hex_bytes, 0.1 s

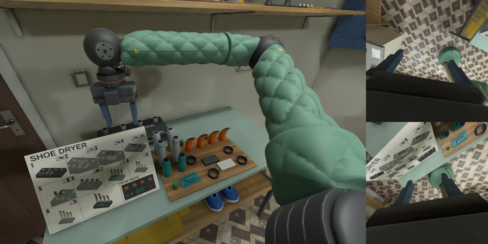R -189 268 419, 0 100 0, 99 0 10, 68. L -833 122 -108, 0 100 0, 81 0 58, 110. Base. Head -35 33. Camera 662, 0 54 84, 100 -1 0

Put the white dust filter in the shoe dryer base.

86F9288B67F97FB90360A800800800800800800000800800800800800
